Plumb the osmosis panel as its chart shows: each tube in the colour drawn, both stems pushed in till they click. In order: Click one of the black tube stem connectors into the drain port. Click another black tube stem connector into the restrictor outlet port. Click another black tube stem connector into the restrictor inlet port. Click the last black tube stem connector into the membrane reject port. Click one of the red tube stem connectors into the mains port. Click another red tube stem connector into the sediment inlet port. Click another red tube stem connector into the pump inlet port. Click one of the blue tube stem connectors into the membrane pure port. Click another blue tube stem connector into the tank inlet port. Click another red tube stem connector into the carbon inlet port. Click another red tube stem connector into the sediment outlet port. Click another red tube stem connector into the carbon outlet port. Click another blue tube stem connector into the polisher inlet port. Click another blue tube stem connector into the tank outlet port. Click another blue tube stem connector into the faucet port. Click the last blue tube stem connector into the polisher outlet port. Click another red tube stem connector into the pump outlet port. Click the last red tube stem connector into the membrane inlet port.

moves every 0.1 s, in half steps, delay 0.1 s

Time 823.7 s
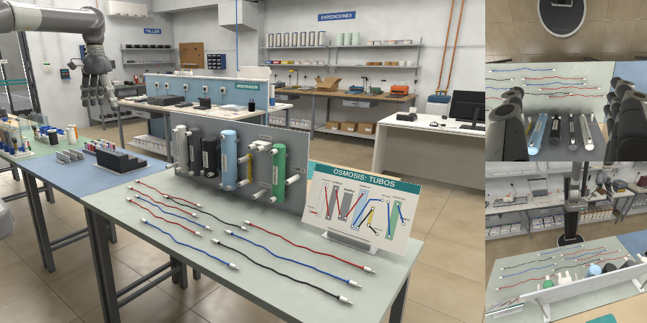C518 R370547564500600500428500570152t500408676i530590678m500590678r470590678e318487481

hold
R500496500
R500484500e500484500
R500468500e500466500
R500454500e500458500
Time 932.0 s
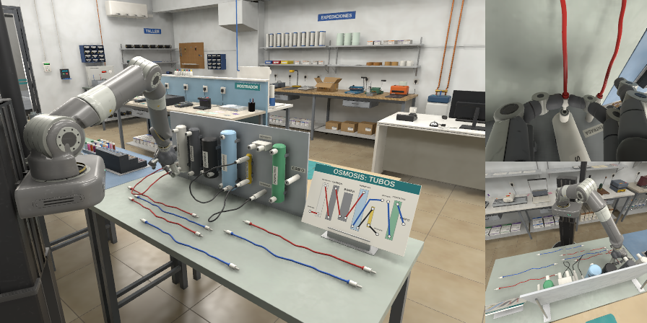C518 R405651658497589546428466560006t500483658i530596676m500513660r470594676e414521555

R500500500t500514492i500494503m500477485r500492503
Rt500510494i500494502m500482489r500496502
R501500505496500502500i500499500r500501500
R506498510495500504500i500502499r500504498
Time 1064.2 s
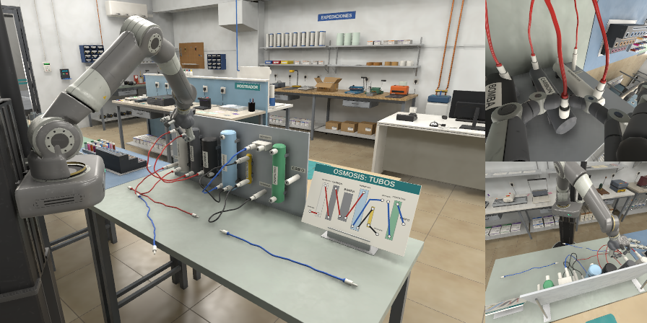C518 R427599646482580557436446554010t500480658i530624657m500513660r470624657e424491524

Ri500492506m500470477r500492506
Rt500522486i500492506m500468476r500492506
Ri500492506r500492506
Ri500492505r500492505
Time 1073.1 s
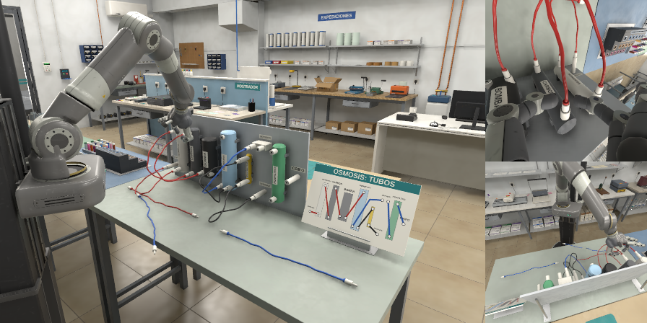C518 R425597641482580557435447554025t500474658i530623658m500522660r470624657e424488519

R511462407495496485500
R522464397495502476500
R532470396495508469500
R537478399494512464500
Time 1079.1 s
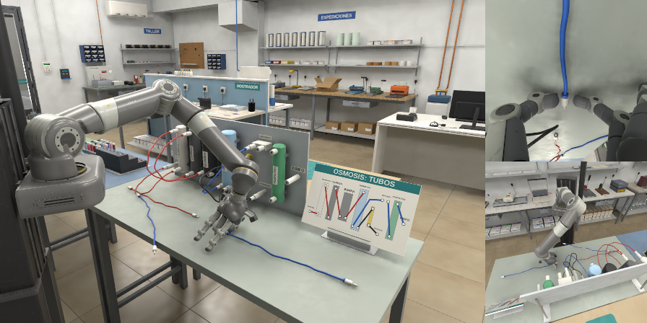C518 R483669535472594517436495423022t500476658i530625657m500522660r470625657e431540550

hold
R498504499500500500500
hold
Rt500499501
Rt500503501m500496500
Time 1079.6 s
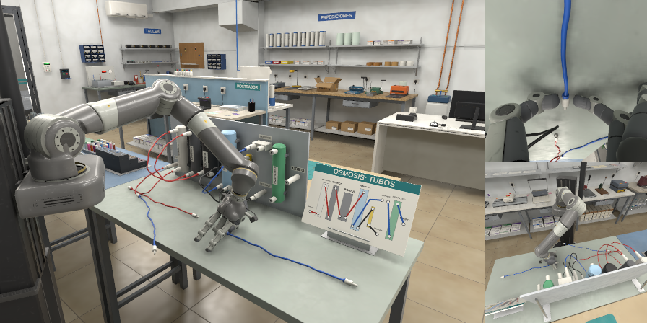C518 R483669535472595517436496423022t500477657i530625657m500522660r470625657e432540550

Rt500504501m500495500
Rm500495500
Rt500503501m500495500
Rt500503500m500495500
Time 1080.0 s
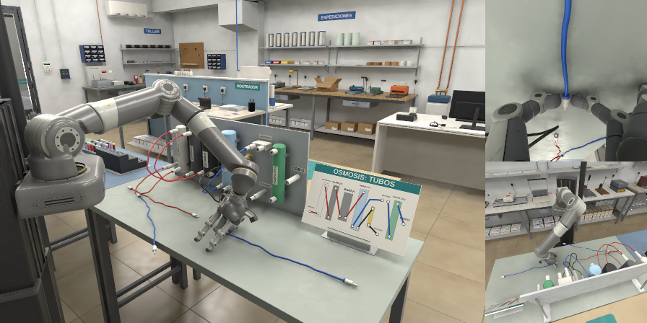C518 R483669535472595517436496423014t500480657i530625657m500517660r470625657e431540550

Rt500503500m500495500
R498504499t500499500m500499499
Rt500503498i500497503m500492495r500497503
Rt500508495i500493506m500484490r500493506
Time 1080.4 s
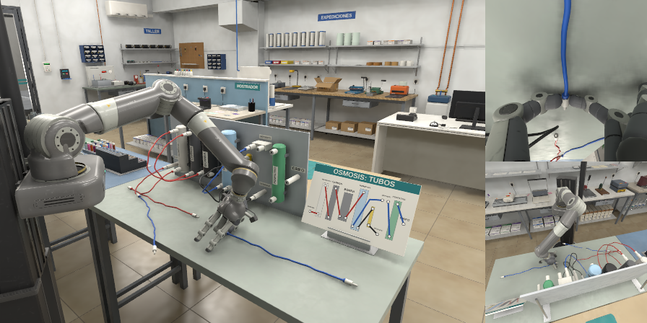C518 R483669535472595517436495423010t500481657i530625657m500514660r470625657e431540550

Rt500512493i500493506m500479487
Ri500493506m500481488r500492506
Rt500513494i500492506m500480488r500492506
Rr500492506
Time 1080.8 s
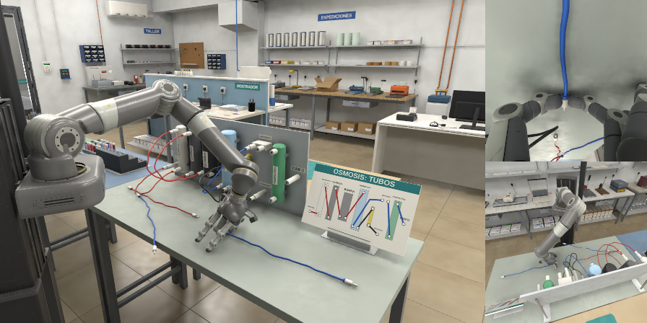C518 R483670535472595516436494423007t500482656i530622659m500512659r470616664e431541550

Ri500492506r500492505
Ri500492506m500479487r500492505
R502500501t500515492m500475484r500492505
R502482501503504499500t500519488m500469477r500492505
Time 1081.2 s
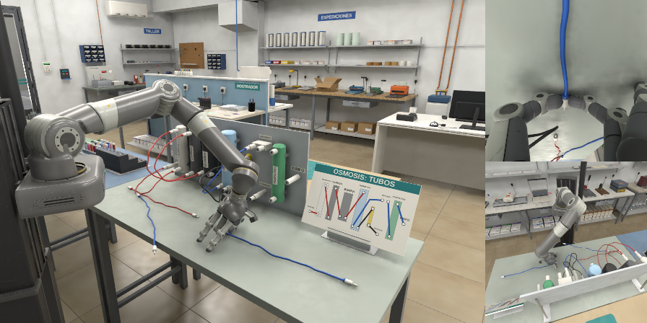C518 R483669535472595516436494423007t500483657i530620661m500513659r470606670e431541550

R505460503500508500500t500520487i500492506m500468475r500493504
R512434507492516509500i500492505m500468476
R519416511481524521500t500517490i500492505m500472481r500497501e506468485
R528418516473524530500t500519489i500492505m500470479r500498501e526490476
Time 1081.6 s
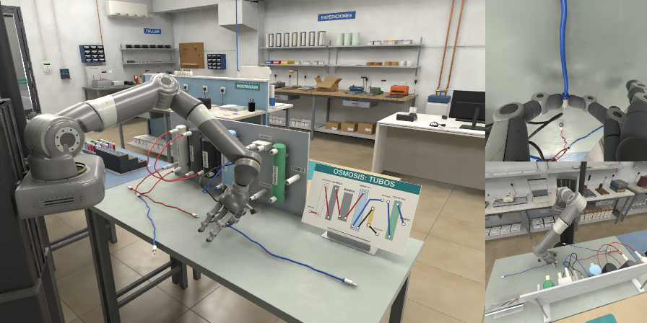C518 R484661536470594516431490428007t500483657i530612667m500513660r470599675e431535549

R528432519471520536500t500521487i500492505m500467475r500498501
R529442515474518536500t500522486i500492505m500466473r500498501
R531448511475520534500i500491504
R534450513480528530500r500499500
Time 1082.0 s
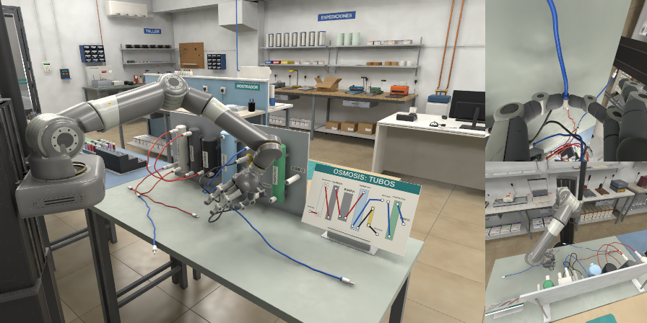C518 R490643539447585502427456447006t500483657i530601674m500513660r470596676e439535542

R541450517486538527500i500495502r500499500
R545458518494546518500
R546474516499550506500
R543492518502552497500
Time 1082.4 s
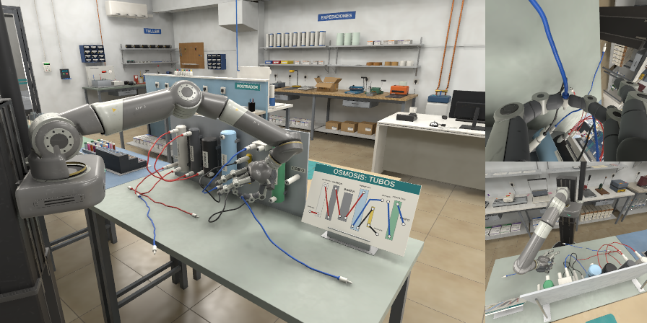C518 R499634543437576512424441474006t500483657i530595676m500513660r470595676e453540526

R537512520503552490500
R530524516504550486500
R528528512501550482500
R522530513498548480500
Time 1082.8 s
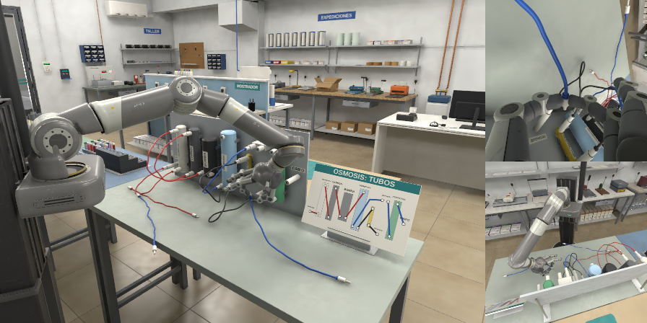C518 R507637548452580536415447505006t500483657i530594676m500513660r470595676e454536523

R522532513496548479500
R523534516493548480500
R525534520491548480500e458490552
R529536526492546486500e465506547
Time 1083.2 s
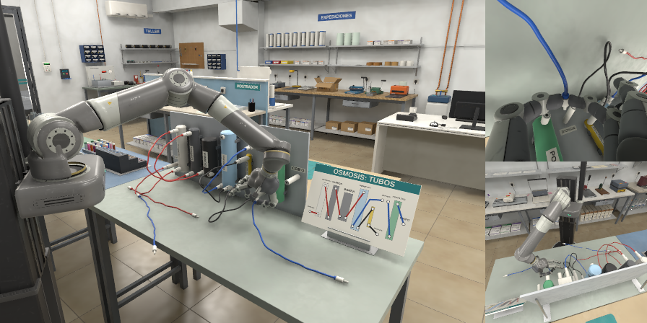C518 R513644551479587546417460538006t500483657i530594676m500513660r470595676e447530531

R533534534495542492500e478518533
R533526534498528496500
R525514529499512497500
R513504517
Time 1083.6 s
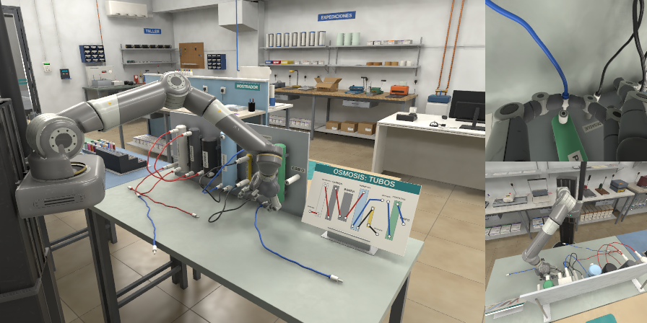C518 R520651558495589546428465560006t500483657i530594676m500513660r470595676e442533538

R505500508t500519488i500499501m500468476r500498501
Rt500516490i500495502m500472480r500494502
Rt500513493i500492503m500477485r500493503
Rt500510495i500495502m500482489
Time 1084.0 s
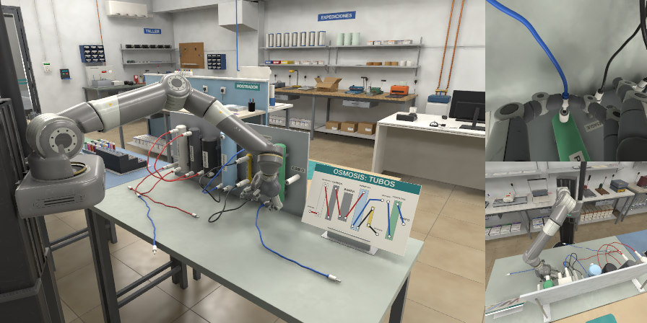C518 R522651559496589546428466560006t500483657i530592677m500513660r470592677e443535538

R502500504497498501500i500501500r500499500
R508500507496498502500i500504499r500503499
R508500510496500502500
R508500510i500503498r500504498
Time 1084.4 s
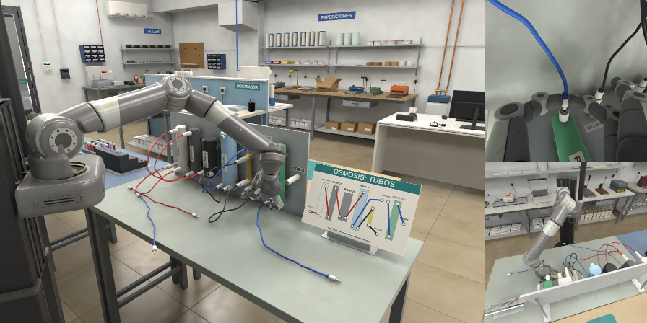C518 R523651561495590544428466560007t500483658i530591678m500512660r470590678e443536538

R507498509
R506500506
R506500506
R506500506
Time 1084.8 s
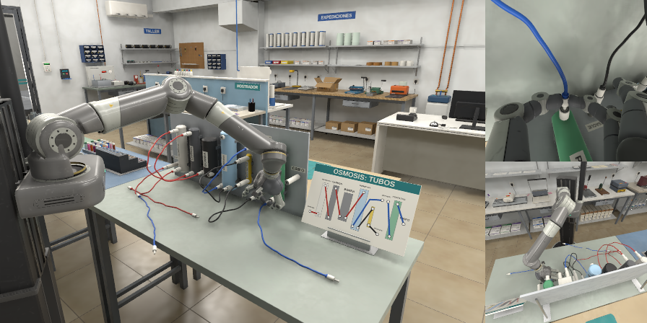C518 R524651562495590544428466561007t500483658i530593676m500512660r470593677e443537538

R506498506
R507498509t500512493i500501500m500480487r500501500
R507500511t500514492m500476484
R509500512t500516490m500473481
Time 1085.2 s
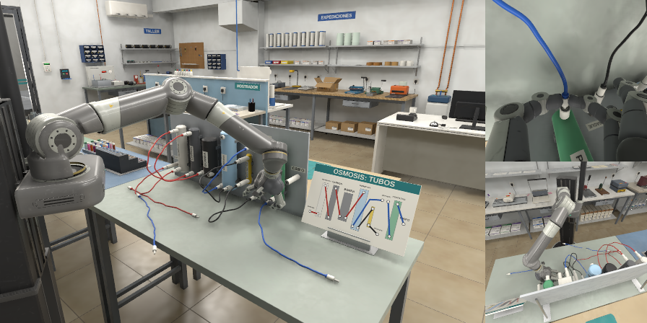C518 R525651563495590543428466561007t500483657i530594676m500513660r470594676e444538537

R509498512t500518489m500470478
Rt500520487m500467475
Rt500521486m500466473
hold
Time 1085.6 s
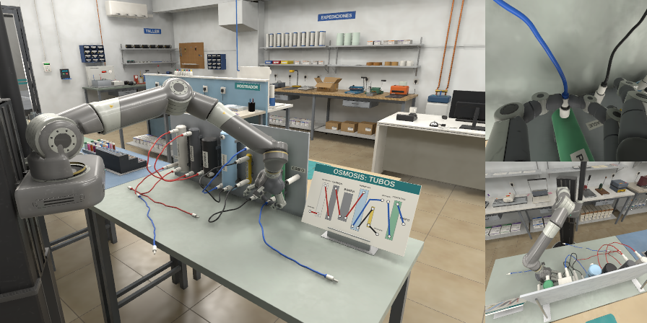C518 R525651564495590543428466561006t500483657i530595676m500513660r470594676e444539537

hold
R506498510
R510498515
R512498519
R515498523
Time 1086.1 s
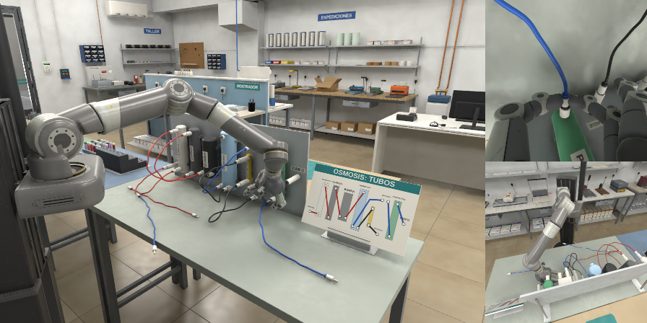C518 R526651564494590543428466561006t500483657i530595676m500513660r470594676e444539537

R516498524
R515496525
R513498522
hold
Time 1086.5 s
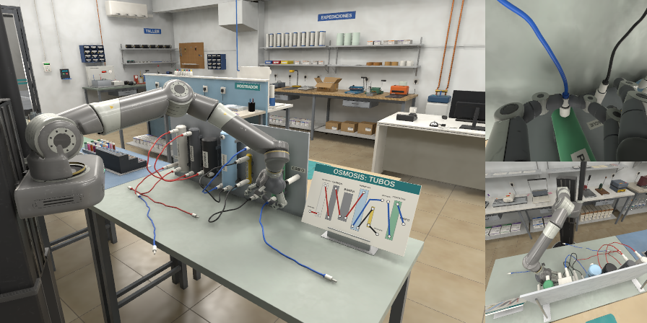C518 R526651565494590543428466561006t500483657i530595676m500513660r470594676e445540537

hold
R509498512
R507498509
R504498505
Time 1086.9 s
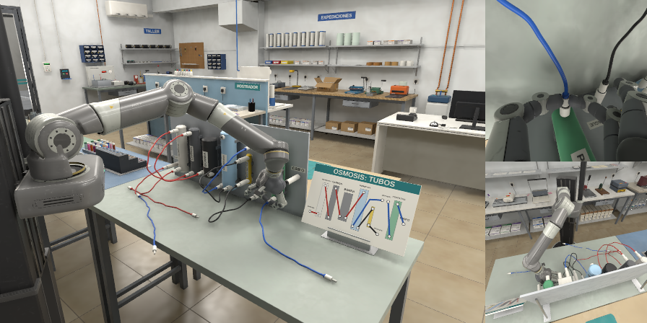C518 R526651565495590543428466561006t500483657i530595676m500513660r470594676e445540537

R501498503
R498498499
R497498498
hold
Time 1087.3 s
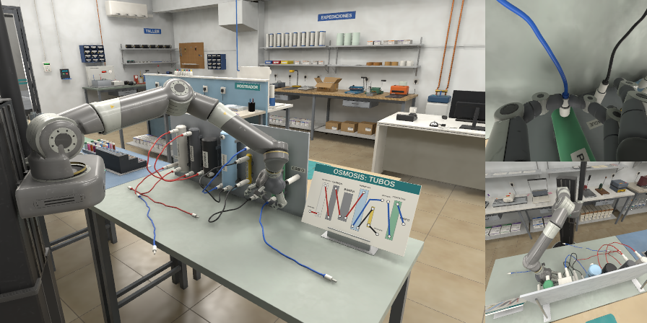C518 R526651565495590544428466561006t500483657i530595676m500513660r470594676e444539537

R498498496
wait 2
R498498499t500511493m500481488
R500498500t500500499m500499500
Rt500498500m500501500
R499498497t500497500m500503500
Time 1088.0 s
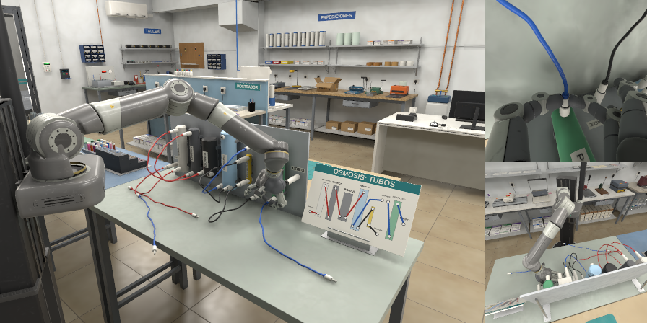C518 R526651565495590544428466561007t500483657i530595676m500513661r470594676e444539537

R491490480500502500500t500497500m500503500
R481478458500508500500t500493500i500509496m500508499r500509496
R477464437501522494500t500495500i500517491r500519490
R479456425504536489500t500497500i500517490m500505499r500520489
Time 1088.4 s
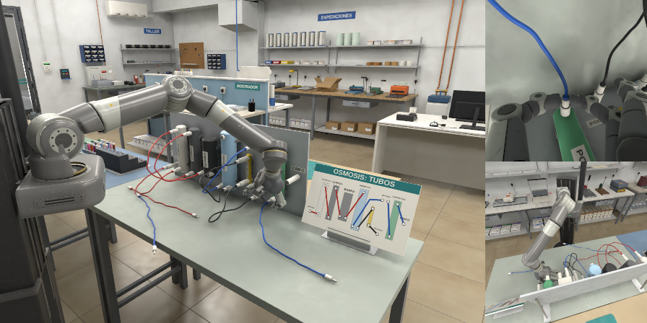C518 R524649560496590544430467563015t500479657i530596676m500517661r470596676e443535537

R487456425506544485500i500516489r500515490e456430511
R496462428506548482500i500514489r500511492
R504470435505550480500i500511491r500509493
R511474439503550479500r500507494
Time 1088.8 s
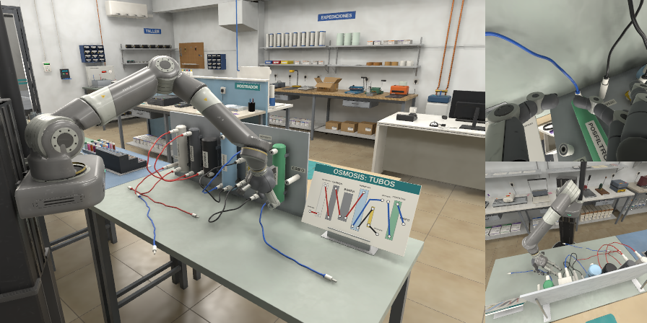C518 R522639544521587545449470581023t500476657i530617663m500522660r470617663e434519540

R516476442502550478500i500504497e461480523
R519478444499550478500r500502498e458494531
R524482444496550479500e460506537
R531486444494552478500r500503497
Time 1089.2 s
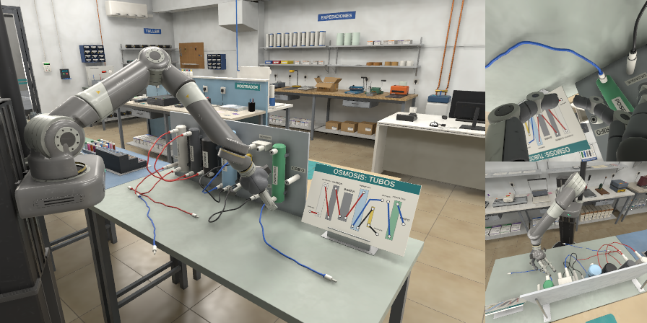C518 R525634532547581536475473593023t500475657i530624657m500522660r470623659e426514543

R537490441492552482500
R542496437489552487500
R555502428488552493500
R560512419490548501500
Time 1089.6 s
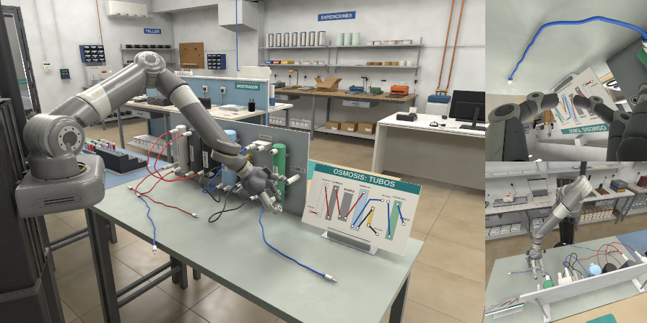C518 R533631518567574510510479597023t500475657i530625657m500522660r470622659e420518550

R550512435494534506500
R532508461498516508500
R519506476499508509500e541474443
R515510479500506507500e541474436
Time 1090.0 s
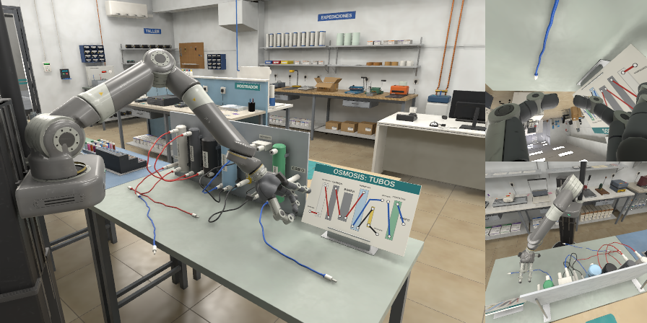C518 R544634502564576484540485591023t500475657i530625657m500522660r470622659e432514539

R516512477500506507500e548466415
R518508474500506507500e551462395
R519506476500506507500e549470390
R519508476502506508500
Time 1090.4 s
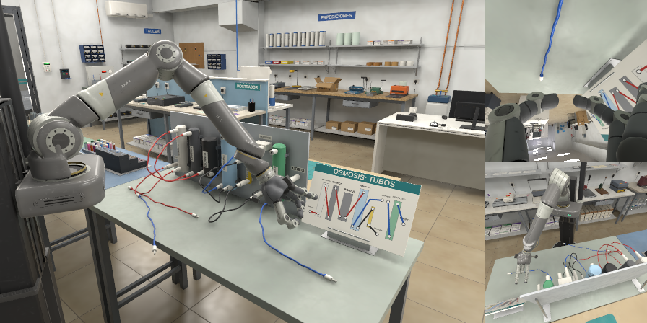C518 R547636497558579481545488589023t500475657i530625657m500522660r470622659e442508521

R519512472505506512500
R520516466506506513500e541506399
R523518465506506513500e535518418
R521522468505504515500e531526428
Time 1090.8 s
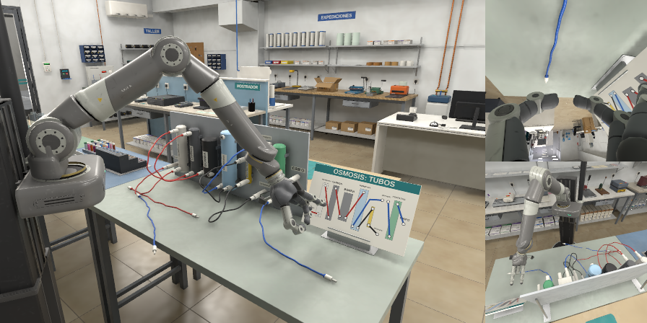C518 R551638491552583479550490586023t500475657i530625657m500522660r470622659e451506499

R524524463507506516500e531534428
R532536447509508520500
R540552433510512522500
R541562431508514518500
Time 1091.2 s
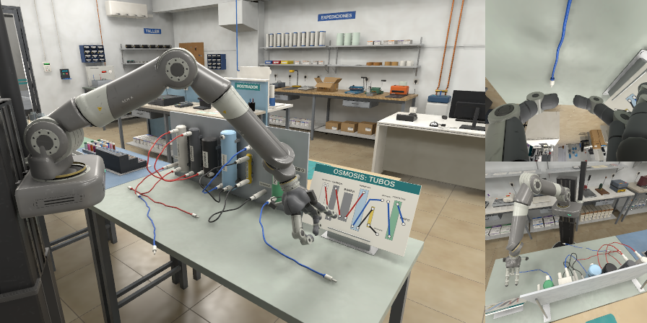C518 R557645482539590481556493583023t500475657i530625657m500522660r470622659e459515482

R536566440507516511500
R522554459504512505500
R512540477
R505522491499502497500
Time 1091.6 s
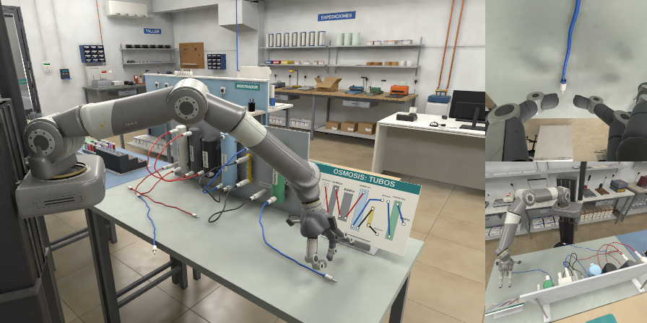C518 R564658468527595482566496575023t500475657i530625657m500522660r470622659e466535471

hold
hold
hold
R501512498500498500500
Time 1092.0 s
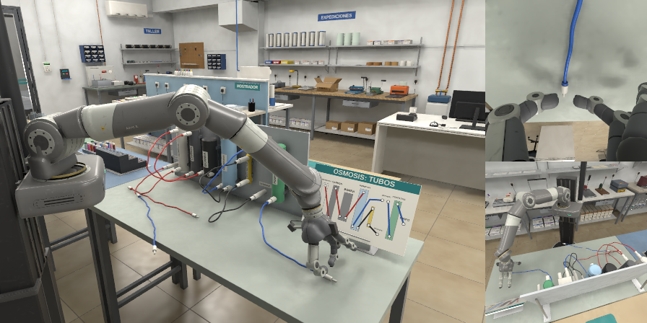C518 R565661467527594482566495575023t500475657i530625657m500522660r470622659e466537471

R503524499
R501534498
R502534501
R500526500
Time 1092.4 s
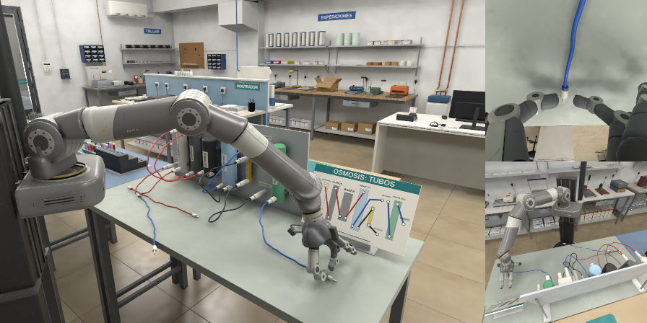C518 R565666467527595482566495575023t500475657i530625657m500522660r470622659e467541471

R500516500
hold
hold
Rt500503501m500496500r500502498
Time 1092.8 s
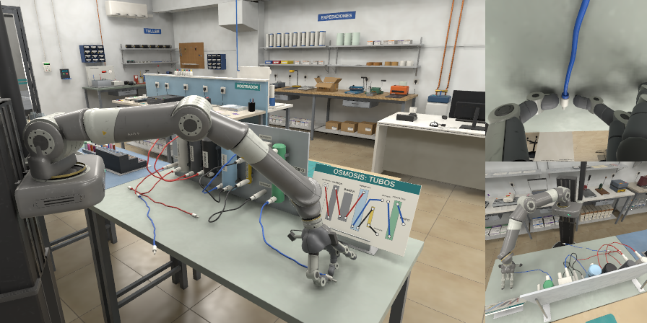C518 R565669467528594482566495575023t500476657i530625657m500522660r470622659e468545471

Rt500504501m500495500
Rt500504501
Rt500504500m500495500r500503497
Rm500495500
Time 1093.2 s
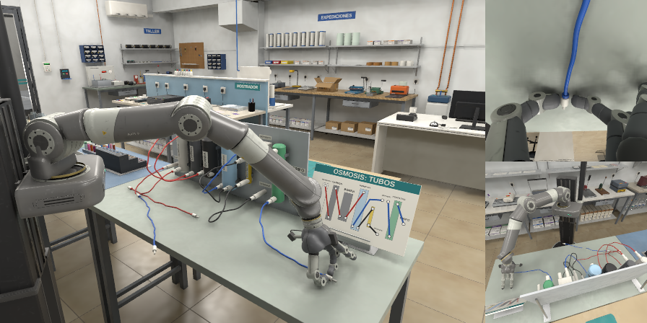C518 R565669467527594482566495575016t500479657i530625657m500518660r470621660e468544471

Rt500503500m500495500
Rt500500501m500495500
Rt500503498i500497502m500493496r500502498
Rt500508496i500493506m500486491r500499501
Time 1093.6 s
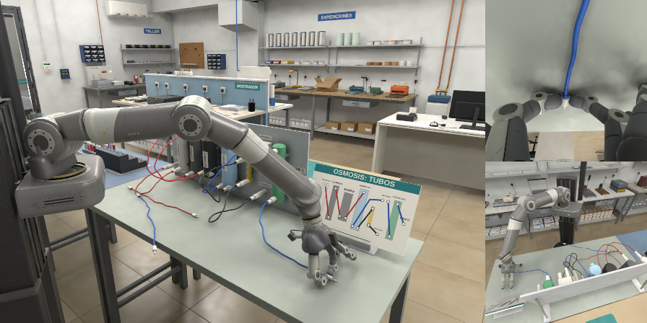C518 R565669467528594482566495575010t500481657i530625657m500514660r470621660e468544471

Rt500512492i500493506m500480486r500495504
Rt500512494i500492506m500481488r500493505
Rt500513493i500492506m500480488r500492506
Ri500492506r500492506
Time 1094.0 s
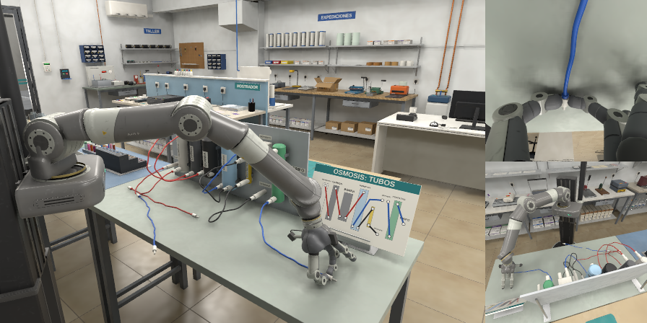C518 R565669468528594483566494575007t500482657i530621660m500512659r470616665e468544471

Rt500513493i500492506r500492505
Rr500495503
R497500498t500516491m500476484
R495482501499498502500t500520487i500492506m500469477r500496502
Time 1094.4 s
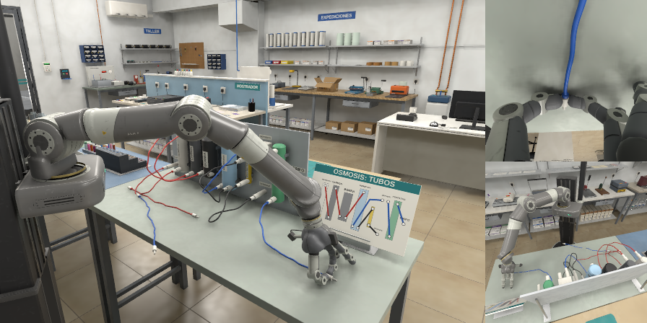C518 R565669468528594483565494575007t500482657i530619661m500512659r470606671e468544470

R491458507499494502500t500521487i500492506m500468476
R485428521498486499500i500492505m500468477r500495503
R473410538501478498500t500518489i500492505m500472481r500494503
R465404547505474499500t500519488i500492505m500470479r500496502
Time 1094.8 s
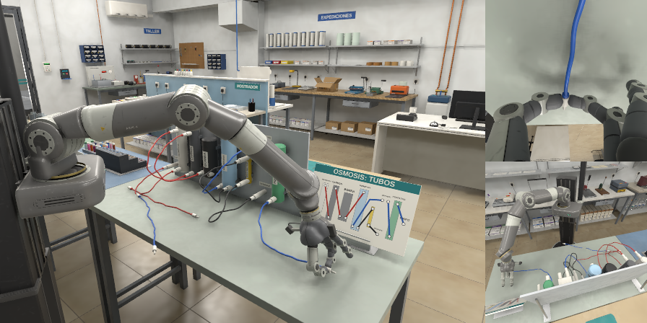C518 R563661469529594485561494579007t500483657i530610668m500513660r470602673e466534470

R461406549509472496500t500521486i500492505m500468475
R458410552512470495500i500492504m500466474r500498501
R455412557515468495500i500492504
R454416559515466495500t500522485
